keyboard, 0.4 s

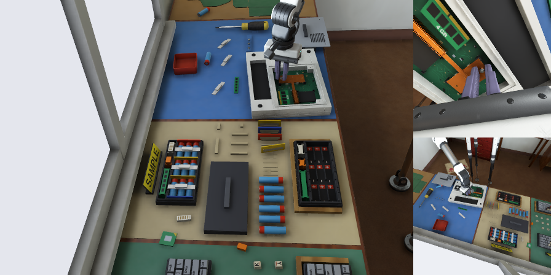R 184 876 1187, 0 100 0, -91 0 42, 13. Base. Camera 1679, -5 69 72, 100 8 0

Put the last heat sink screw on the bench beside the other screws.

> x13
